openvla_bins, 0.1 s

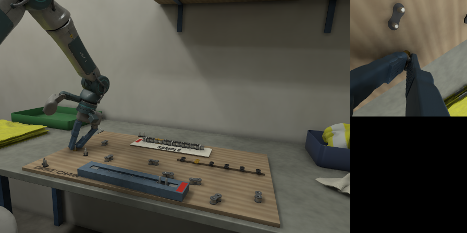R -378 110 877, -35 94 5, -81 -27 -51, 6. Base. Camera 345, 5 -97 -22

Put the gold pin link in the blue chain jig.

128 128 128 128 128 128 0 128 128 128
